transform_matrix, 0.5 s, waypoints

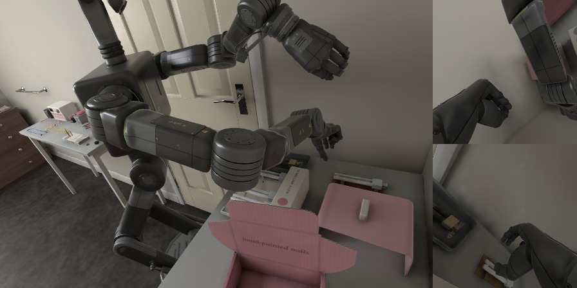R 592 -105 902, 26 -8 -96, 57 82 8, 47, tips 15 16 124, 24 78 125, 6 78 125, -10 40 66, -21 39 59. L 537 -219 1219, 69 28 -66, -13 95 27, 0, tips 10 -43 121, 21 -48 125, 3 -51 126, -12 -51 122, -27 -53 110. Base. Camera 289 -744 1431, -8 84 -54, 97 -5 -22
right matrix: -0.781 0.566 0.262 0.592 0.566 0.820 -0.084 -0.105 -0.262 0.083 -0.961 0.902; gripper: 0.047; thumb: 0.015 0.016 0.124; index: 0.024 0.078 0.125; middle: 0.006 0.078 0.125; ring: -0.010 0.040 0.066; little: -0.021 0.039 0.059
left matrix: -0.711 -0.127 0.692 0.537 0.105 0.953 0.283 -0.219 -0.696 0.274 -0.664 1.219; gripper: 0.000; thumb: 0.010 -0.043 0.121; index: 0.021 -0.048 0.125; middle: 0.003 -0.051 0.126; ring: -0.012 -0.051 0.122; little: -0.027 -0.053 0.110
base: 0.000 0.000 0.000

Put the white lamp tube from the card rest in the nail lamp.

right matrix: -0.777 0.570 0.266 0.666 0.571 0.817 -0.083 -0.166 -0.265 0.088 -0.960 0.863; little: -0.021 0.039 0.058
left index: 0.021 -0.047 0.125; middle: 0.003 -0.050 0.126
base: 0.000 -0.001 -0.001
